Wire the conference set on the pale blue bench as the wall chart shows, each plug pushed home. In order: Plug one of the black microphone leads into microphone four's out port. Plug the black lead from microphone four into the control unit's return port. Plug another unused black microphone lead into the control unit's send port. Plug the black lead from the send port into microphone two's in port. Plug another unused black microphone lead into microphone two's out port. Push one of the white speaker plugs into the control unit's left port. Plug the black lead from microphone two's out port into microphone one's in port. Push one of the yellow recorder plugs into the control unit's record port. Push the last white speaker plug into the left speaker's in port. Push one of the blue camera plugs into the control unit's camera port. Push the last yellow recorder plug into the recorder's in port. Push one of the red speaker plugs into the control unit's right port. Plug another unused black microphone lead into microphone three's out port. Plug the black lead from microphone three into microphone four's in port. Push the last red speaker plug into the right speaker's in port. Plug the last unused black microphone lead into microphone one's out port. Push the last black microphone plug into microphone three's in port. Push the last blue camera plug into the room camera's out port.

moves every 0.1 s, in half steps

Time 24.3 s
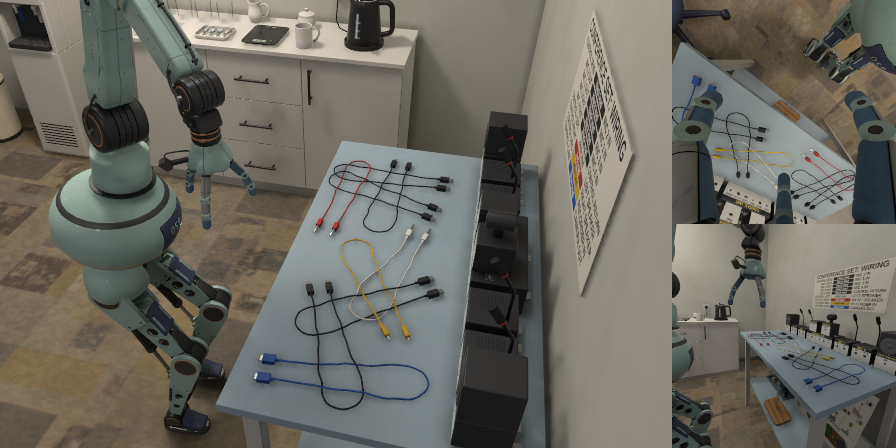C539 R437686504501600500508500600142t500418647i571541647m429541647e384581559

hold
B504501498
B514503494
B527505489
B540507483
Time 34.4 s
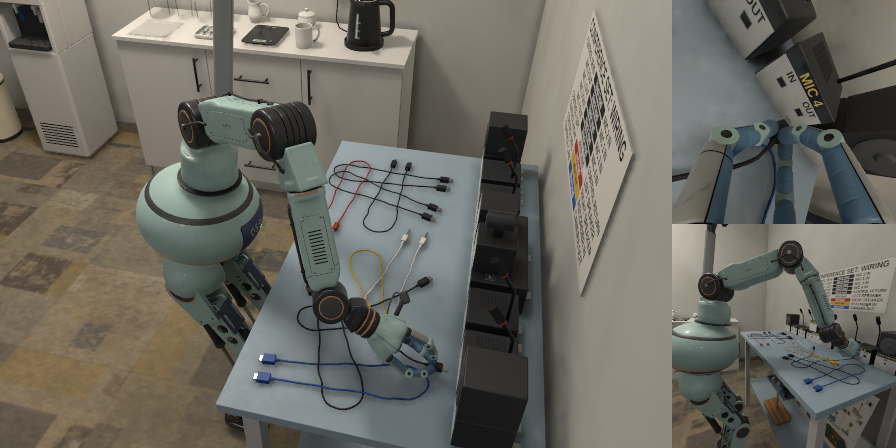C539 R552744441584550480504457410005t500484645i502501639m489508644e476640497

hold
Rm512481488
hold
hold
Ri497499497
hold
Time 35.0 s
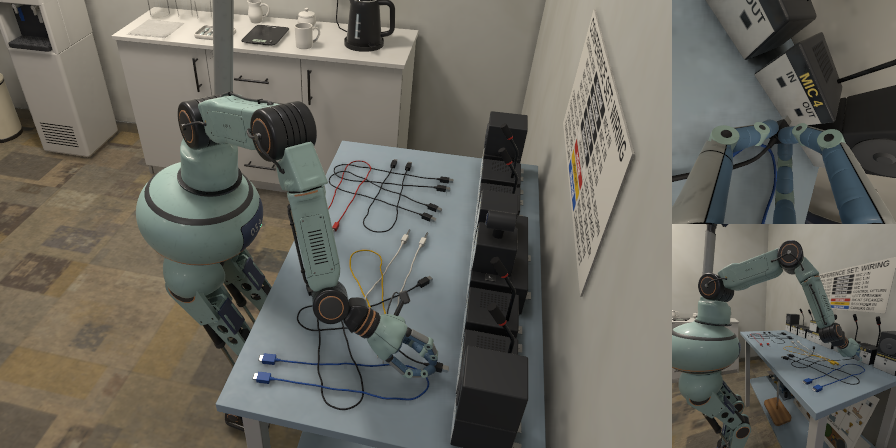C539 R552744441584550480504457410005t500484645i502501639m489508644e476640497

hold
R502500499i499500499
R504498495500500497500
R507496493501500494500
R509498491503500493500
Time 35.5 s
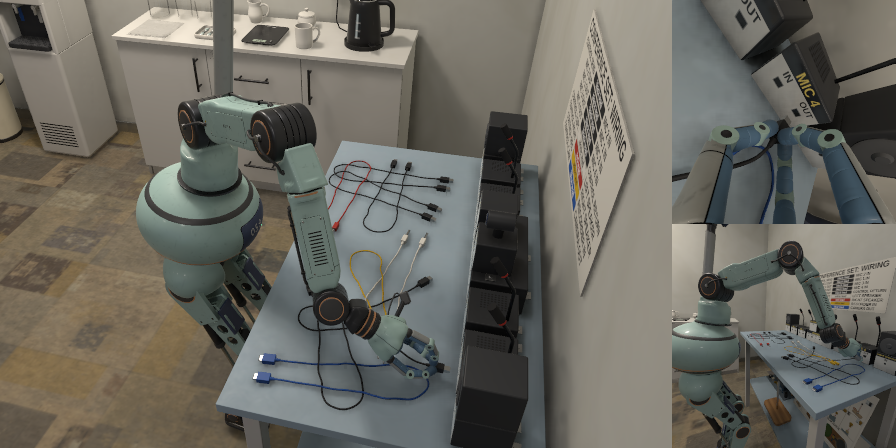C539 R552743440585549480503457410004t500484645i501501638m489507644e476641496

R508498494503500493500i500500501m512481488
R508496494501498494500
R508496494501498494500
R508500494
R511500495499500498500
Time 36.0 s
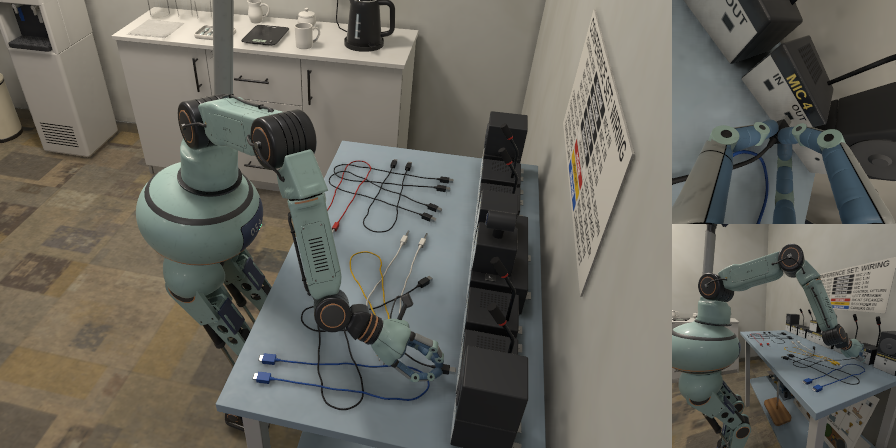C539 R555743438587545481502458409005t500484645i501501639m489507644e476644495

R512500496
R510500497
R510500497
R510498497
R510500497
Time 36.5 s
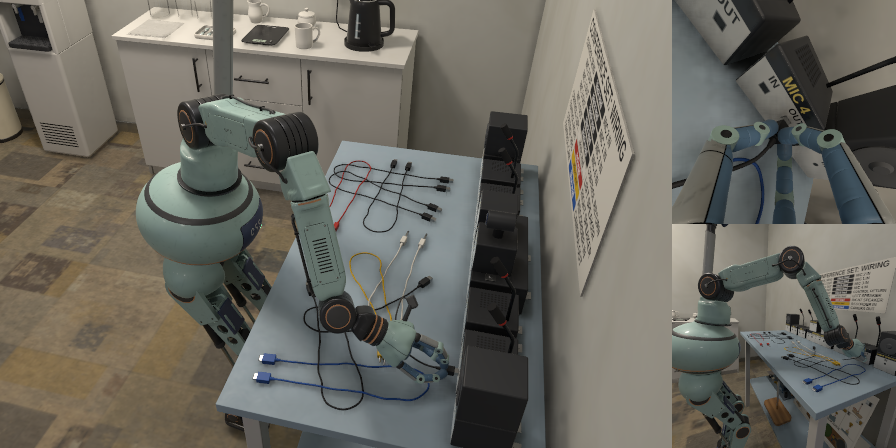C539 R557742437587545481502458409005t500484645i501500639m489507644e477645495

hold
hold
hold
hold
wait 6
Rt500524485i493496494m519478481
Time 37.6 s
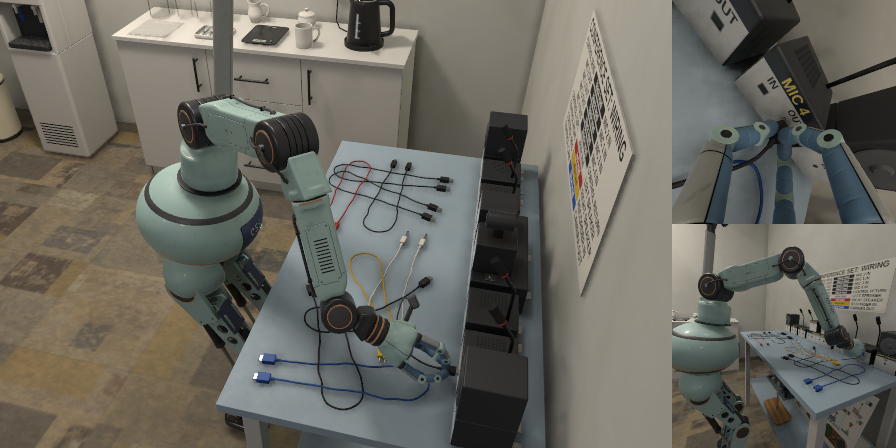C539 R558743437587545481502458409004t500484645i501500639m489507644e477645495

Rt500526483i490494492m522476478
Ri490494492
Rm523476477
R506500498t500524485
R508500497
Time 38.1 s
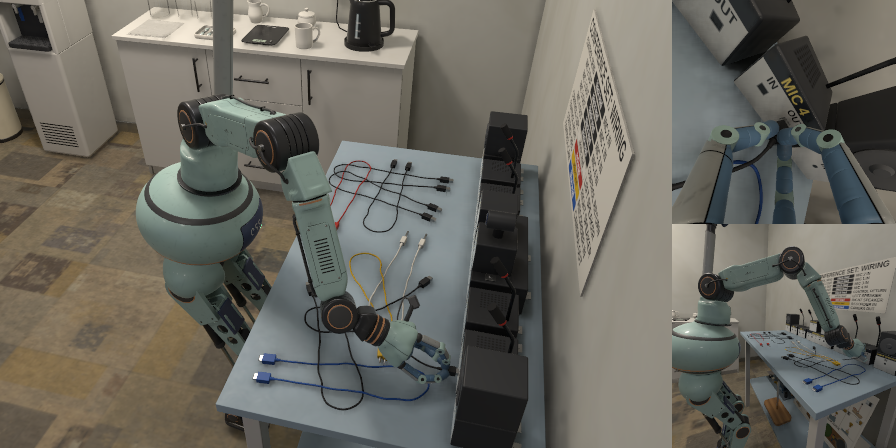C539 R558742437587545481502458409003t500485644i500500638m489507644e478645495

R510502497i491495493
R515502497
R518502494
R521502495
R524502495t500523486i487493488m527484479
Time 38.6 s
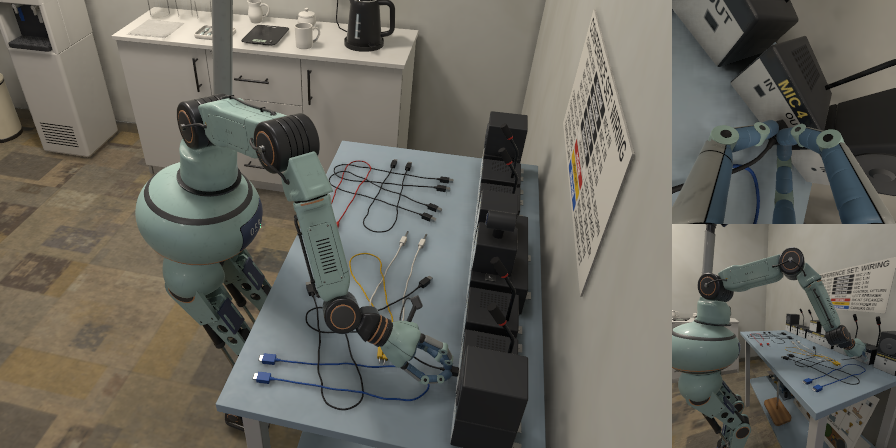C539 R560742437587545481502458409004t500484644i500500637m489507644e478646495

hold
hold
hold
R504502499
R496502501t500517490i490494492m520487485
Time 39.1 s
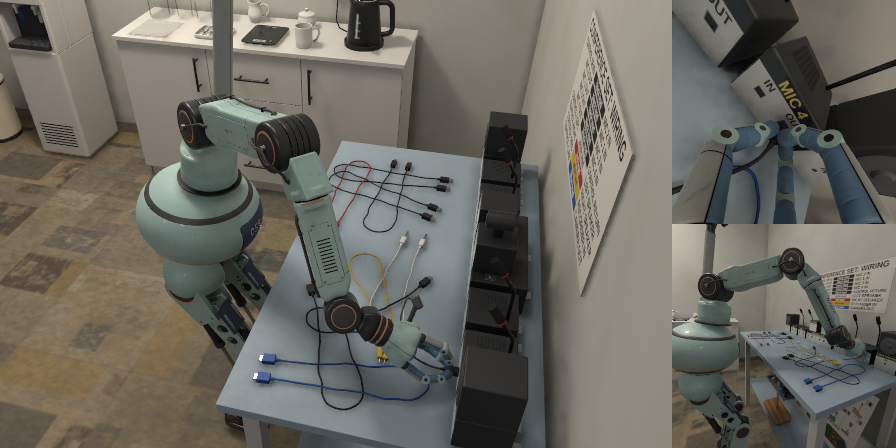C539 R559742437587545481502458409003t500485644i500500637m490508644e478646496

R496502501t500506497i496498497m507495496
Rt500499500i501500500m499500500
Rt500497500i502501500m497501500
Rt500497500i503501500
Rm498500500
Rt500499500
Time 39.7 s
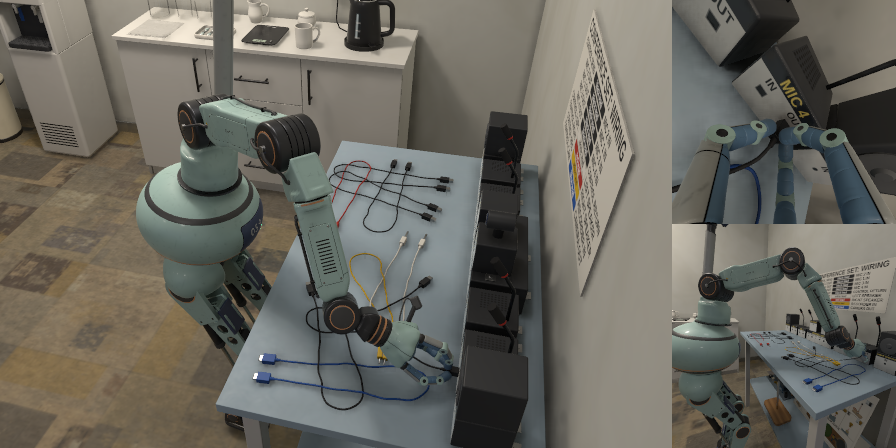C539 R559743437588545481502458409010t500481645i503502638m486510644e478646495

hold
Rt500497500i507504502m496501500
R494496502t500496501i512507506m494502502
R487494502t500493502i517510507m491504502
R479488505t500494502i515509506m492504502
R471484508501500502500t500493501i512507504m493504501
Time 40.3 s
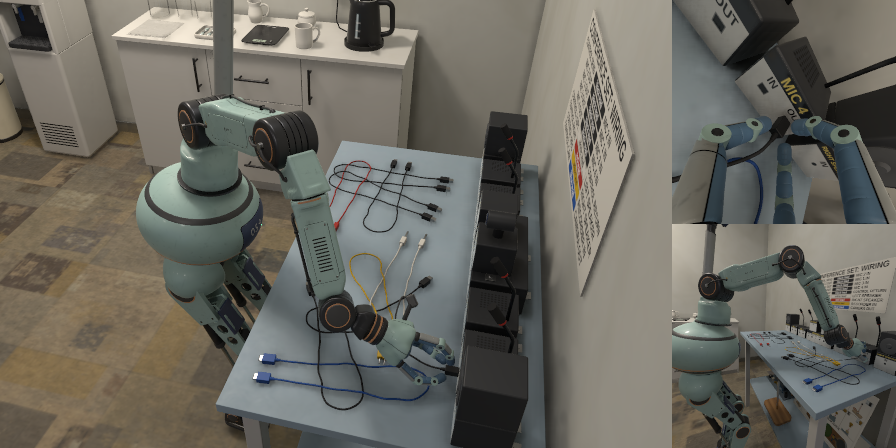C539 R556741437588545481502458409032t500474646i518510644m479513646e477644495

R460480519504496509500t500495500i508505502m495502501
R452478532508492519500
R448488540511490532500m498501500
R442500539510488545500
R437502525504492551500i501500500
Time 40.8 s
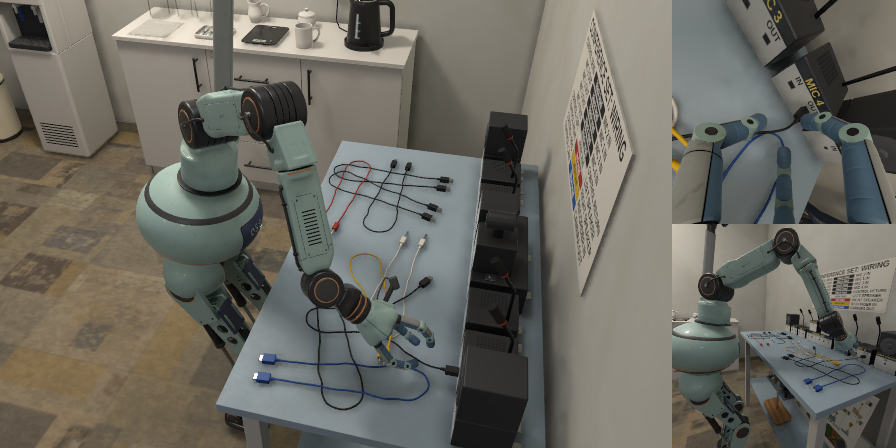C539 R543738446576564490517466407045t500469646i526515646m474515646e472629500

R435500505496496552500
R435494485487502551500
R438488468479506547500
R443480455472508540500
R449472446466508534500
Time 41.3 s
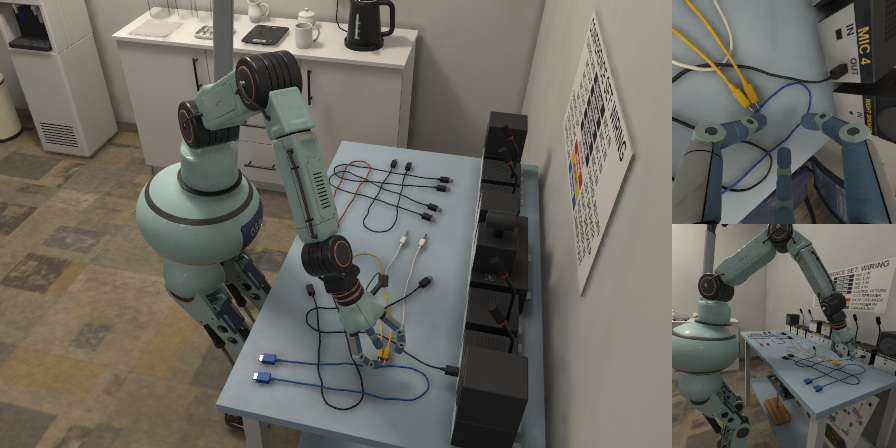C539 R525737441543587478529464411046t500469646i527515646m473516646e470618507

R462464441461506525500
R479458444460504516500
R493462456467500509500
R505470469474498501500
R505476477480498500500
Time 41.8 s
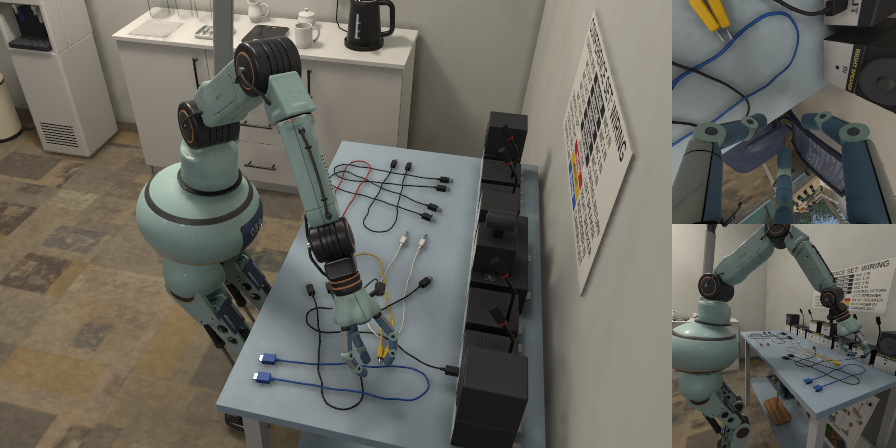C539 R519727427531581451533442425046t500469646i527515646m473516646e469613511

R503488488
hold
hold
hold
R501500494496500501500
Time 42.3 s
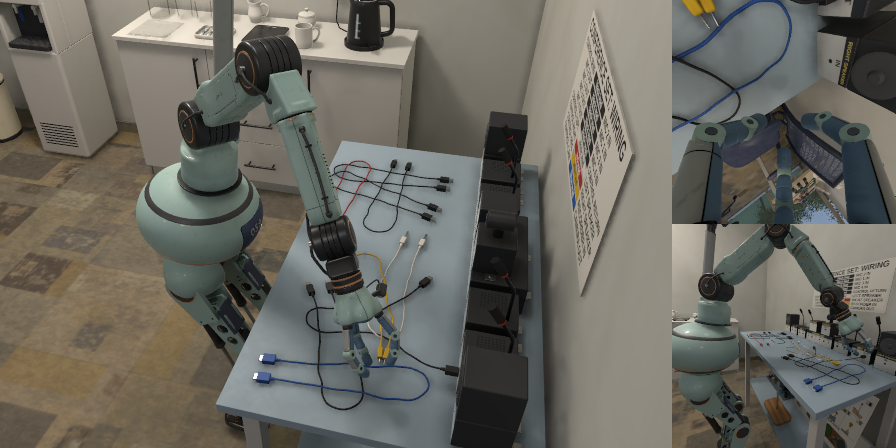C539 R520725425531579447533439428046t500469646i527515646m473516646e470613511

R501498487490500503500
R502496482484498502500
R509494481480494500500
R521492485479490495500
R536490492479484491500
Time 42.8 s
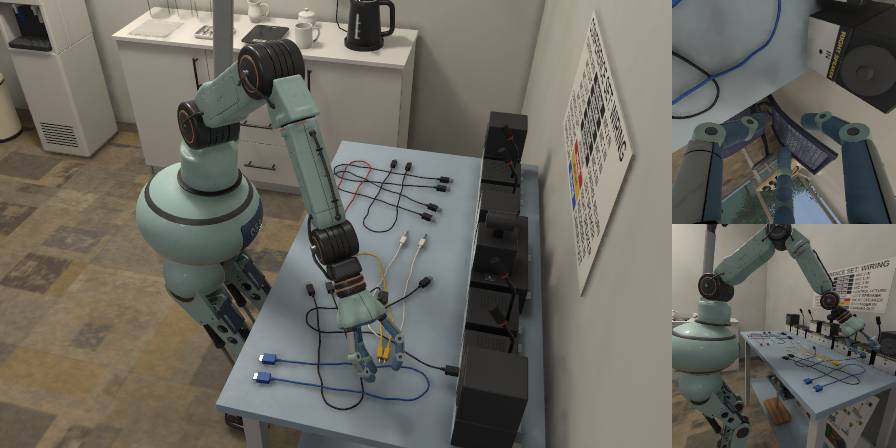C539 R523723421535569437536428441046t500469646i527515646m473516646e471615511

R548488505482478486500
R557490518486474480500
R560496533492472479500
R564500548499468478500
R564504565506464478500
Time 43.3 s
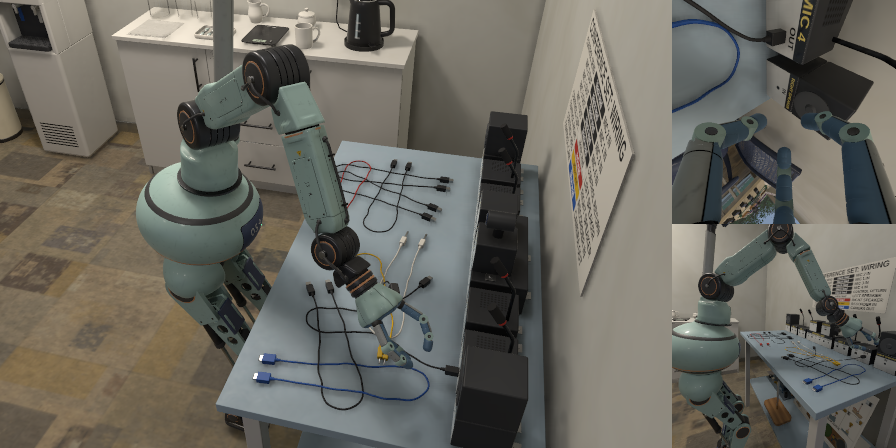C539 R540721429562556444535417456046t500469646i527515646m473516646e473617510

R562510583514460478500
R555516598522458482500
R544518606527456486500
R529520612532458489500
R515524614535460494500
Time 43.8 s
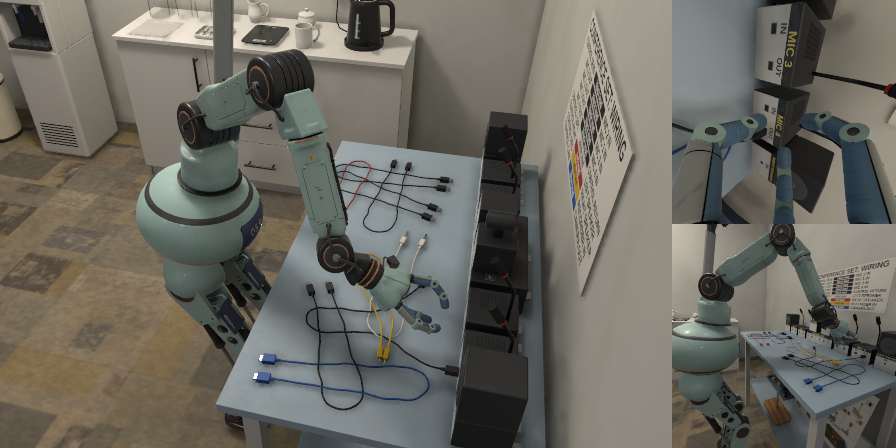C539 R553726459583554485541423451046t500469646i527515646m473516646e475620510

R501524615537460500500
R489524616538462505500
R478526614540464511500
R471528607539466514500
R469526591535470514500
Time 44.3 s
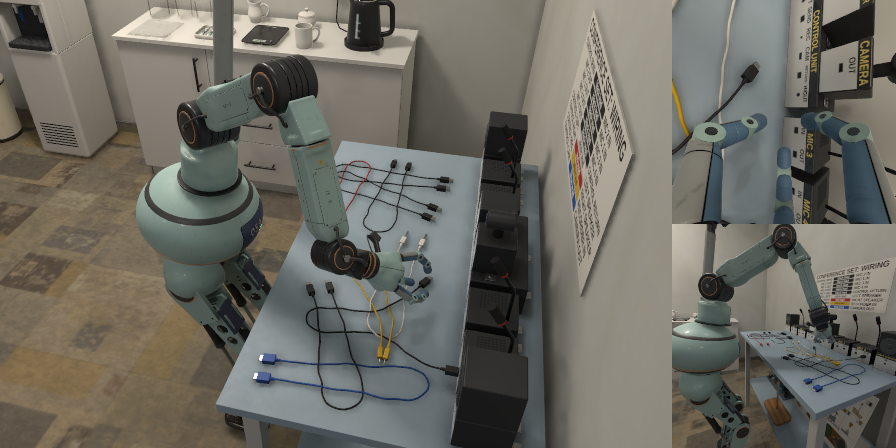C539 R548733490576557531563446445046t500469646i527515646m473516646e477622509

R472524571527476513500
R480526554518482512500
R490526537513488508500
R496520522508494504500
R499516513504496502500
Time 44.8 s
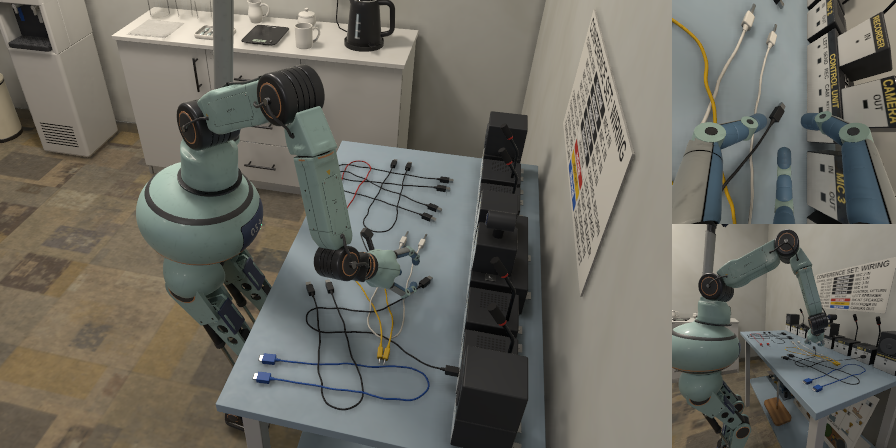C539 R545739503567557548573459446046t500469646i527515646m473516646e480627508

R500508507501498502500
R501504502
hold
hold
R500500500
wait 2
R513500505500498500500t500501500i498499500m502498500
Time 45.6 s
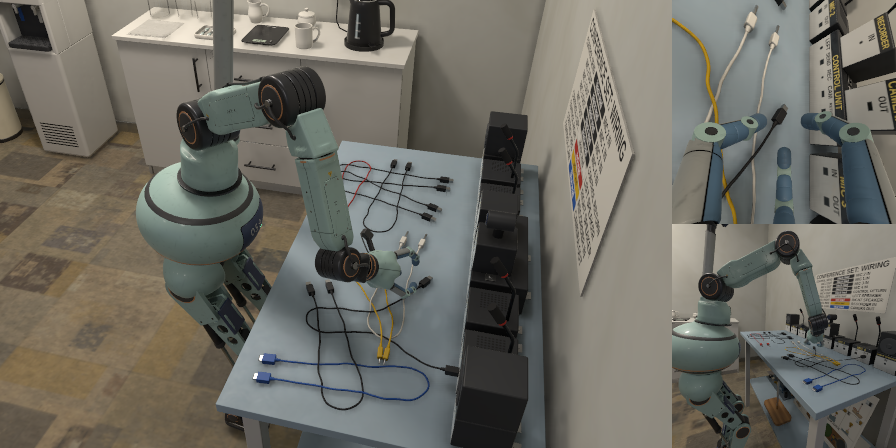C539 R545740503566557548574459447046t500469646i527515646m473516646e480628508

R529502513500494500500t500506499i492496498m507495498
R543506519500488500500t500504500i496498500m504498500
R548512519500486500500t500501500i499499500m501499500
R536526516500486500500t500505499i494497498m506497498
R519538509500488500500t500504501i497499501m503498501
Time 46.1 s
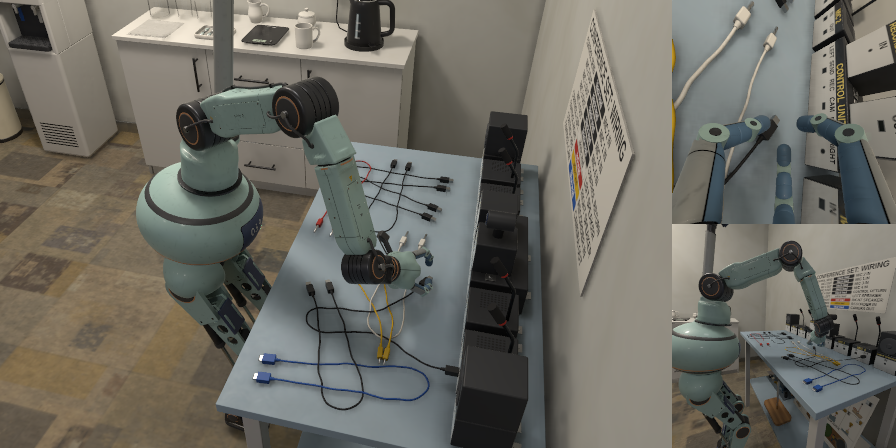C539 R555745508560557556580459456032t500475646i520512645m479512645e486634509

R507536503500492500500t500503501
R502528499t500503501i499499502m501499502
R500518500t500503499i496497499m504498499
R500514500499500498500t500501500i499499500m501500500
R500514500t500501500
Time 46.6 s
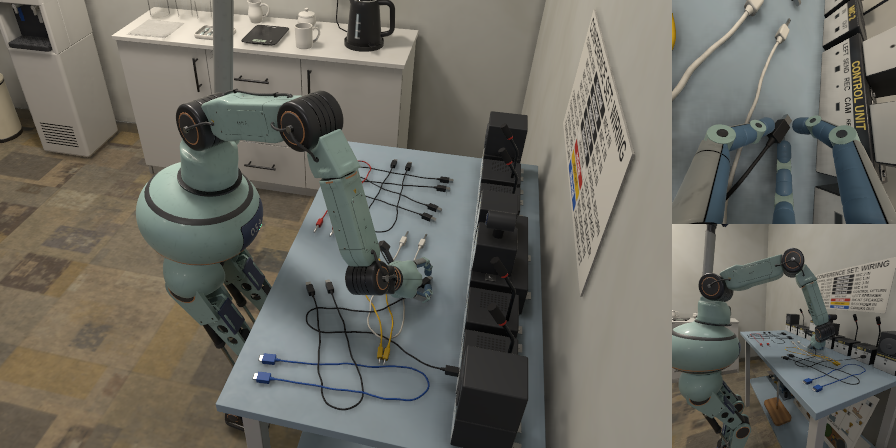C539 R555751508559557557581459458025t500479646i517510646m482510646e489641508

R500514500500500500500
Rt500499501m499500500
R502510499t500503501i496498500m503497500
hold
Rt500502501
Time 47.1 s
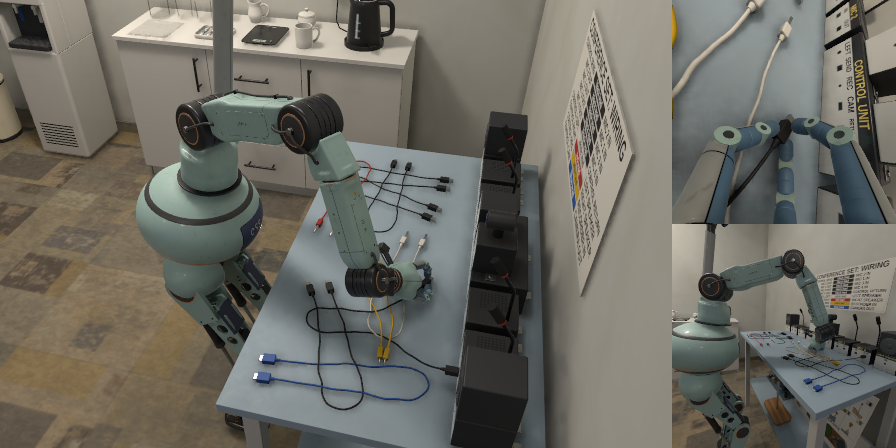C539 R555752508559557557581459458017t500486645i515509647m486511646e489642507

Rt500498501m498498500
Rt500503499i494496497m505494497
Rt500508496i487492493m512490493
Rt500512494i483490489m517487489
hold
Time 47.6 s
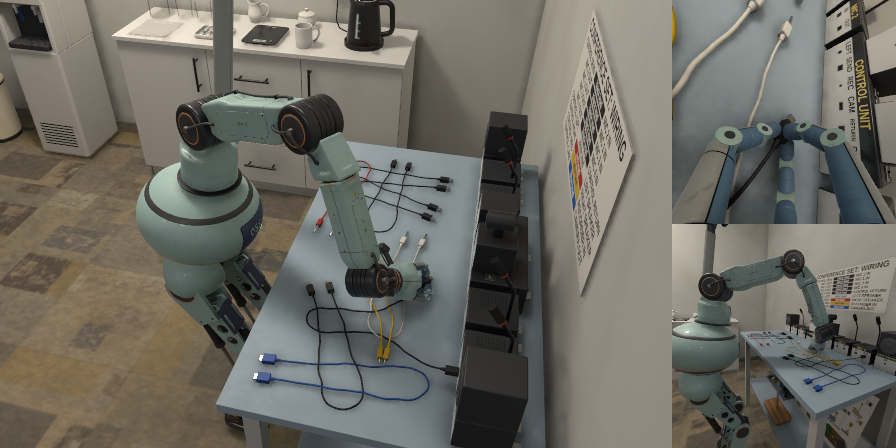C539 R555752508559557557581459458008t500487645i507504642m488511645e489642507

Rt500512495i490495494m516486490
hold
Ri491495495
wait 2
R505500504t500511494i492496495m514486490
R509494509t500510495i493496496m513486491
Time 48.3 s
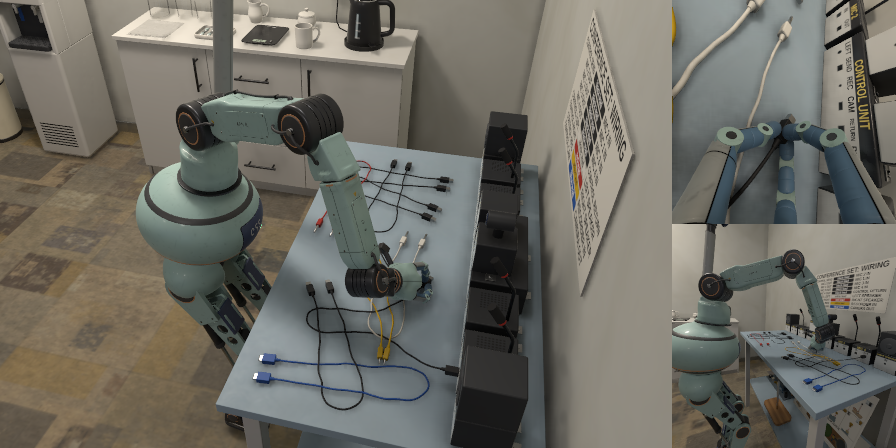C539 R556752508559557557581459458008t500488645i506503642m488511646e489642507

R513486515i494497497
R518478519t500505497i500501500m507489494
R522470521i501501501m507490495
R525466524t500507496m509489493
R526462526500508500500t500511494i497498498m511488492
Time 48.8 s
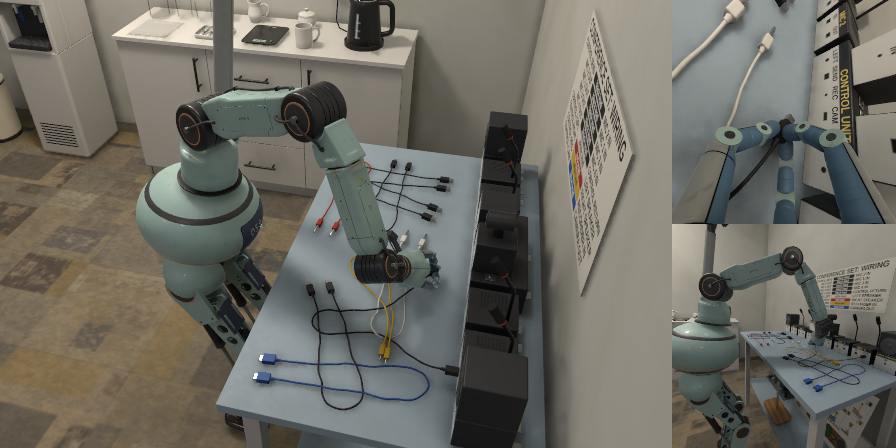C539 R561745513559557557581459458008t500486646i506503642m488510646e491637512

R523462525502516499500i496497497m512487491
R518464522500526497500t500512494i495497497
R513472518500536497500
R501476512503542498500
R489480505503544498500
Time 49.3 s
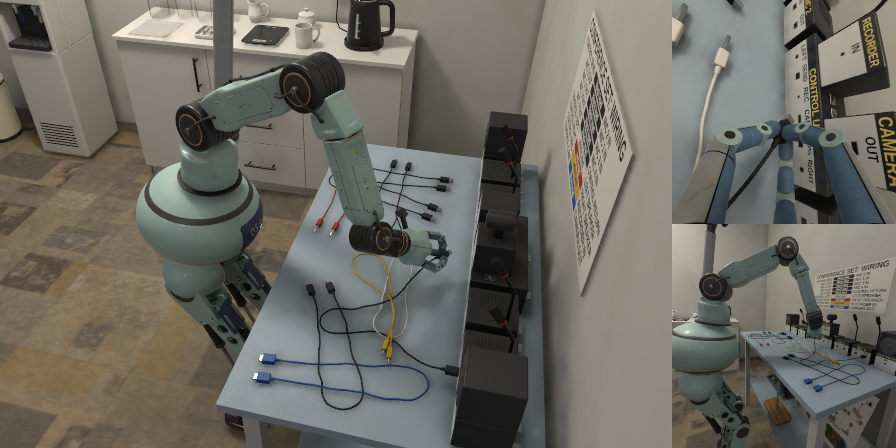C539 R565736518573555540566459437007t500487645i505503642m488510646e489625521

R480490497500546497500i497498498m512486491
R479502491500544497500
R486512488500542497500t500512494i496497498m513485491
R494514485500544497500i497498498m512486491
R507516485499544496500t500513493i495496497m514485490
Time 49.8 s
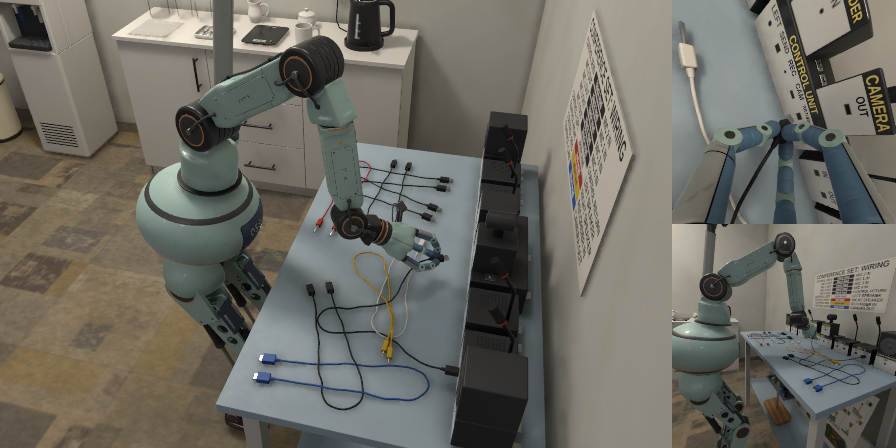C539 R562737515584553507533458415007t500486645i505503642m488510646e490620527

R516516488498540497500t499515492i493495496m516483488
R521514492499534498500t499517491i491494494m518482486
R523512494499530498500
R524512493499522498500t499517490i492495494
R525512494499512498500t499517490i493495494
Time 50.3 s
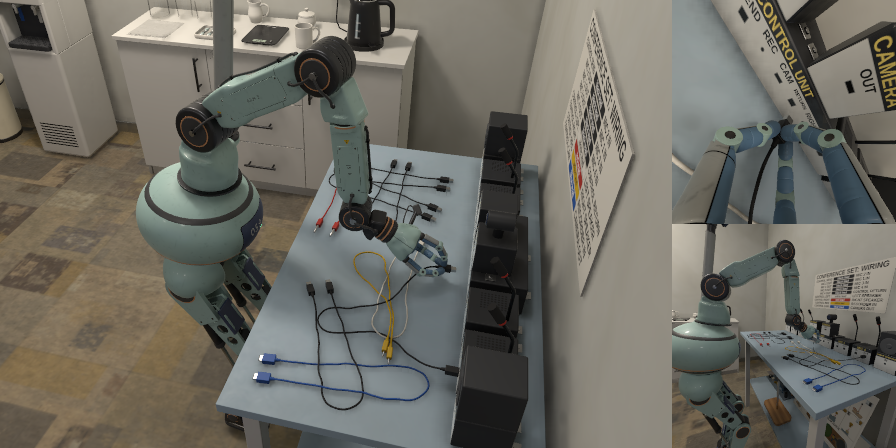C539 R567741512584551482506457410007t500487645i504502642m488509646e496624534

R521508495500506500500t499514492i496497497m514484489
R517506496t499512494i500499499m511485491
R510504497t499512494i500499500
Rt499512494m512485491
hold
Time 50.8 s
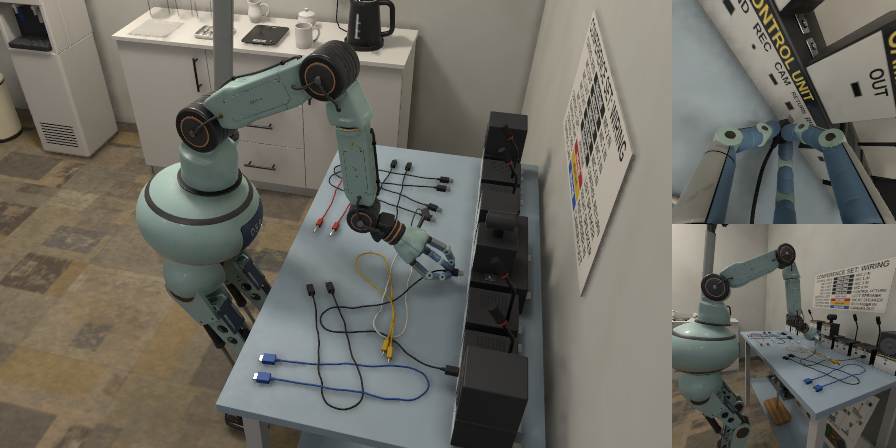C539 R570742511583551480504457410007t500486646i505502642m488510646e498626535

R500500500
hold
Rt499513493
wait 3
R504500502500502497500t499513493i500499500m512484490
R506502505
R507504507500502497500
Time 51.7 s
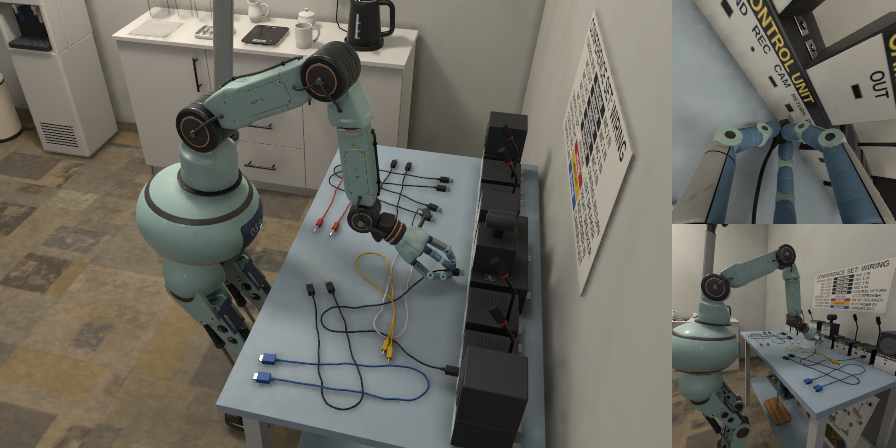C539 R571743511584550479503457410007t500487645i505502642m488510646e499627535

R509504506500502497500
R509504506502502496500
R509504506502502496500t499514492i501500500
R511502505500502497500
R511500502
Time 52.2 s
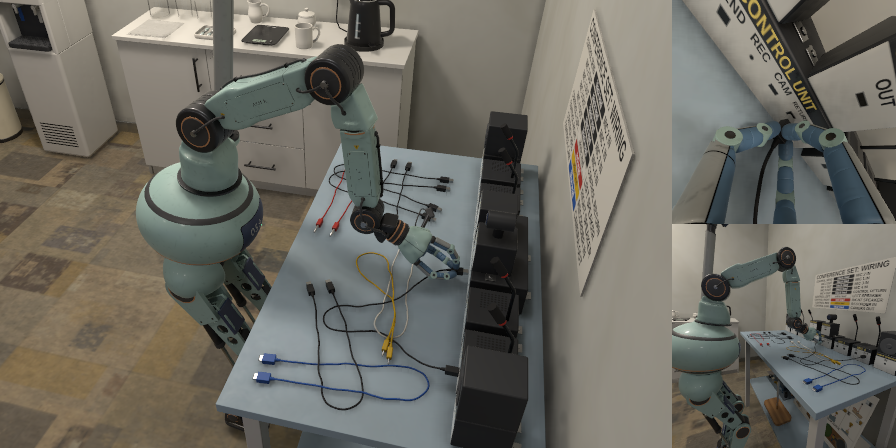C539 R574743513585548478500458409008t500487645i506503642m488510646e500629537

R510500497
R509500496
R510500497
R513500498t499512493i496499498
R512500496t499515492i493497496m515482488
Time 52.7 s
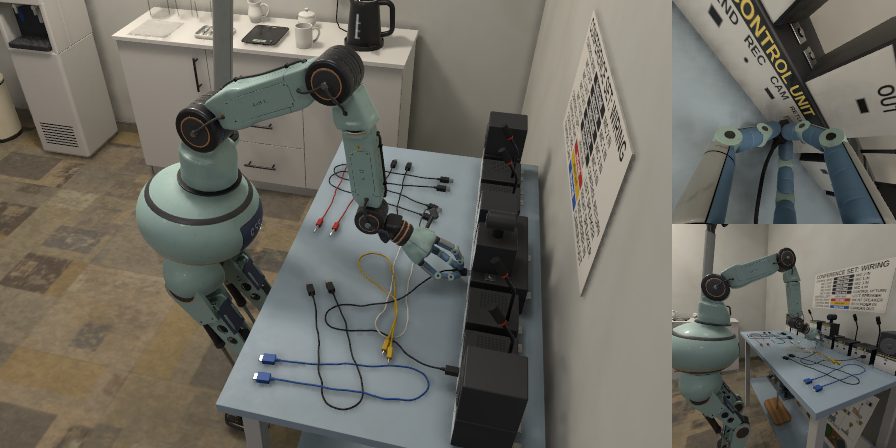C539 R576743512585548478500458409007t500487645i505502642m487510646e501630537

Rt499516491i491496494m517480486
Rt499517490i491496494m518480485
Rt499517490
Rt499516491m517481486
R504500499t499524484i484491487m527477476
Rt499526483i482490485m529476473
Rt499526483
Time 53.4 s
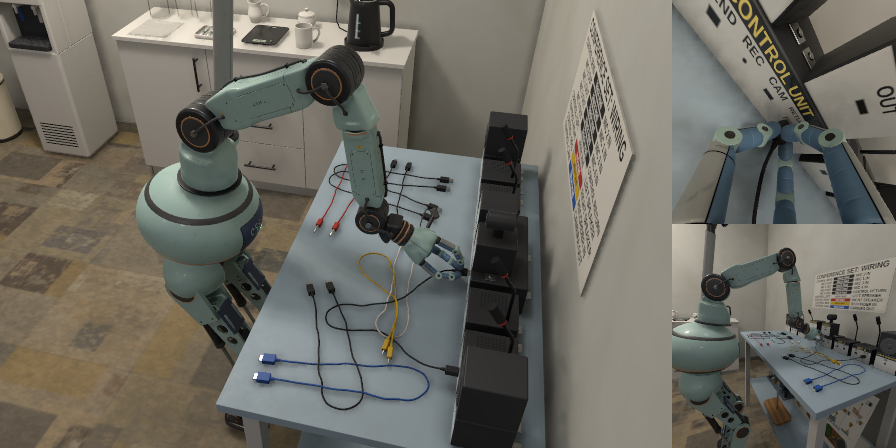C539 R577743512585548478500458409006t500487644i504502641m488509645e501630537

R506502498t499526483m529475473
Rt499526483
R509502499t499526483
R513502498t499526483
R517502496
R519502496t499526483
